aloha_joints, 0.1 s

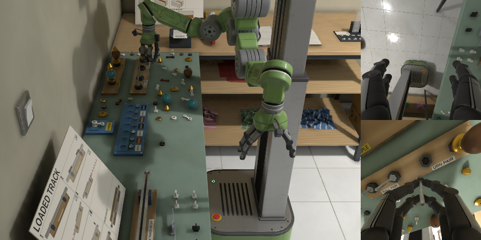R joints 18 -15 56 66 129 137 -134, 457 -319 85, 0 1 -100, -43 -91 0, 5, tips 18 -9 147, 18 12 148, -18 5 146, -18 -6 146. L joints 94 -31 93 54 111 159 -160, 54 565 210, 0 0 -100, 100 7 0, 126, tips 18 74 147, 18 -74 147, -18 -74 147, -18 74 147. Torso joints 741. Base. Camera 305 1602 1016, 0 -83 -56, -100 0 -1
[1.647, -0.539, 1.626, 0.949, 1.934, 2.771, -2.790, 1.00, 0.018, 0.074, 0.147, 0.018, -0.074, 0.147, -0.018, -0.074, 0.147, -0.018, 0.074, 0.147, 0.317, -0.259, 0.975, 1.151, 2.247, 2.386, -2.347, 0.04, 0.018, -0.009, 0.147, 0.018, 0.012, 0.148, -0.018, 0.005, 0.146, -0.018, -0.006, 0.146, 0.741, 0.000, 0.000, 0.000]

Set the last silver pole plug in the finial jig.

[1.647, -0.538, 1.625, 0.949, 1.934, 2.770, -2.790, 1.00, 0.018, 0.074, 0.147, 0.018, -0.074, 0.147, -0.018, -0.074, 0.147, -0.018, 0.074, 0.147, 0.350, -0.204, 0.954, 1.107, 2.251, 2.366, -2.358, 0.00, 0.018, 0.002, 0.142, 0.018, -0.004, 0.141, -0.018, -0.005, 0.140, -0.018, 0.005, 0.140, 0.741, 0.000, 0.000, 0.000]
